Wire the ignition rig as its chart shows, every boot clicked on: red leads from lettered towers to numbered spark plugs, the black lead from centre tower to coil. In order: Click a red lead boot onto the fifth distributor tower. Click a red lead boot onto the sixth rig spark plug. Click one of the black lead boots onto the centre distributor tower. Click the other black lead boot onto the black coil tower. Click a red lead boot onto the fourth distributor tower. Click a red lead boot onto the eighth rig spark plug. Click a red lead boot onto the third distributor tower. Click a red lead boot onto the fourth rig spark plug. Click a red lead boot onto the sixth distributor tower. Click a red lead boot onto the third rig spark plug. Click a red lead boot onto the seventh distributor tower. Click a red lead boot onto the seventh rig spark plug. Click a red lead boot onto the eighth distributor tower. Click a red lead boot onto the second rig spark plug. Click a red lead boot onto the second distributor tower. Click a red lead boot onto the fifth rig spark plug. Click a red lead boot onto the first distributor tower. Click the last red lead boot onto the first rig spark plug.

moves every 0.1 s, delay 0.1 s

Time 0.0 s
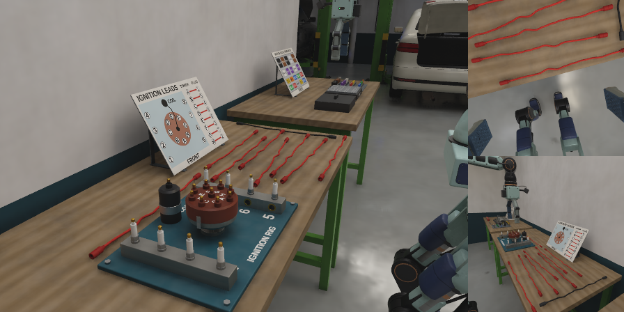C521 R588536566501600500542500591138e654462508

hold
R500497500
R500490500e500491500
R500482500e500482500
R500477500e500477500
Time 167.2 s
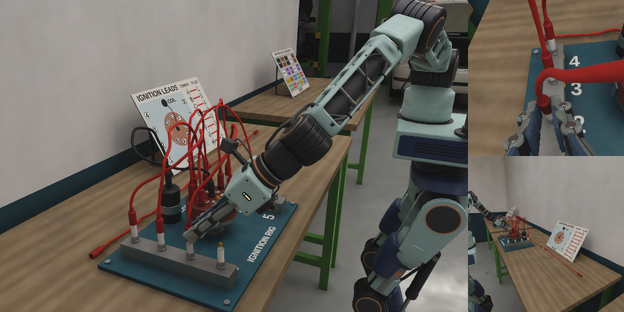C521 R482601407431571514520500598015e590507445

hold
R500500500
R500500500
R503498500
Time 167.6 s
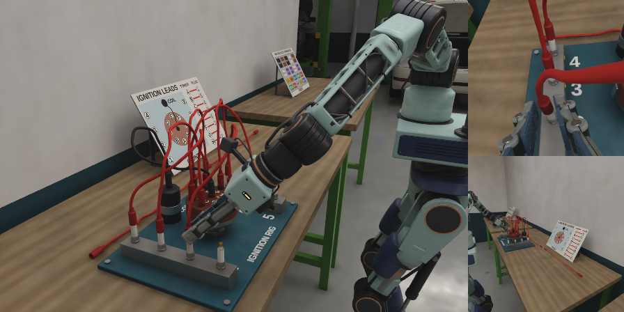C521 R482601407431571514519500598024e590507445

R506494499
R512488498
R518483499500501499500
R527478506500503498500
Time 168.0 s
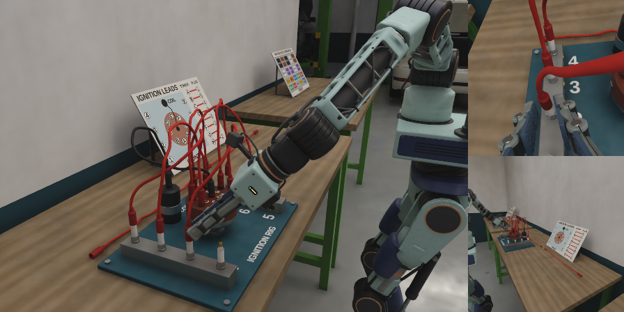C521 R486597406431571514519500598024e592504445

R534476515499505495500
R539478529498509492500
R540483543497513489500
R539489552496516486500
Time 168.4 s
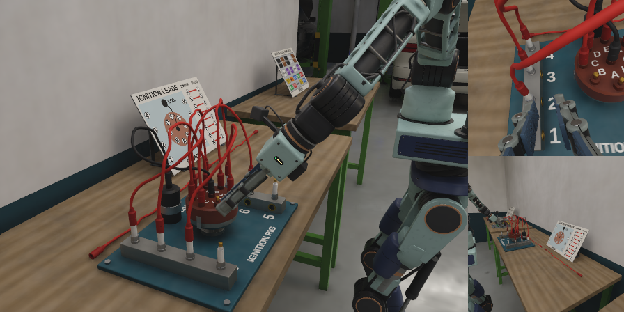C521 R501588415438576518529501596024e600489449

R536492556495517485500
R532495557494517486500
R529497558493517486500
R526499562492519486500
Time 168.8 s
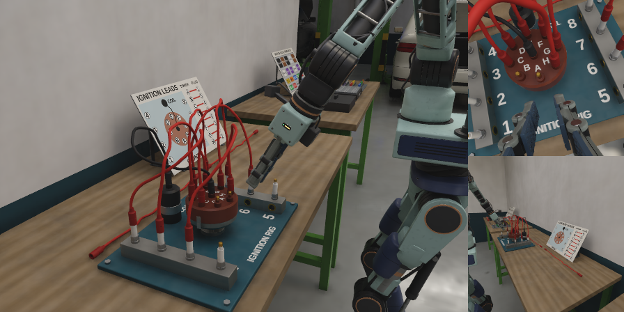C521 R516584439459588523551501586024e602473463

R521502562491519486500
R515506563490519486500
R510508564489519487500
R504509564488519488500
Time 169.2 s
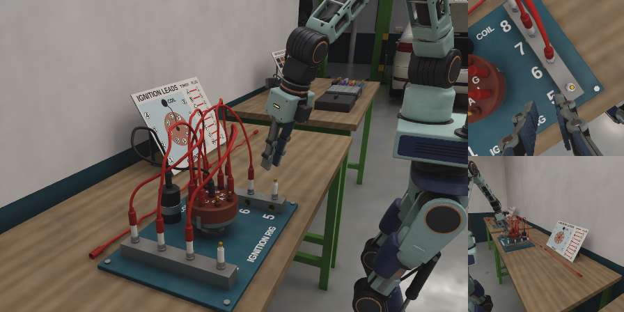C521 R525586465482597517572501569024e600463481

R499511563487519489500
R490513560487519490500
R482514559486519492500
R477515558485520493500
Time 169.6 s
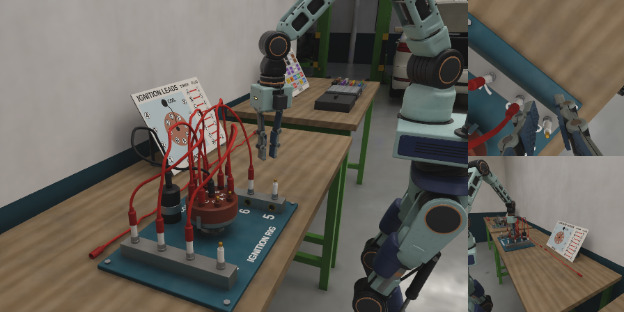C521 R523591492500600500589500546024e591463499

R475515557485519494500
R474515555484519496500
R473516556484520497500
R473516555484519498500
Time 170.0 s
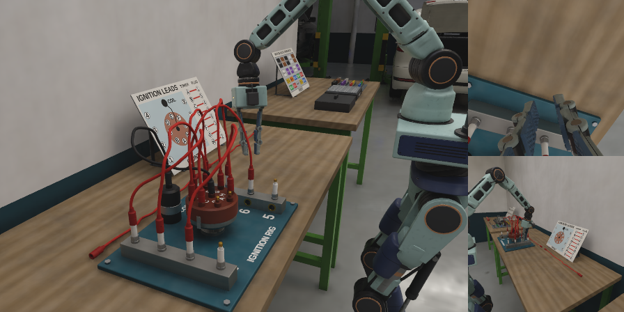C521 R512597516504597475598500517024e578472519

R473516554484519500500
R472516555484519501500
R472516555484519502500
R471517553484519503500
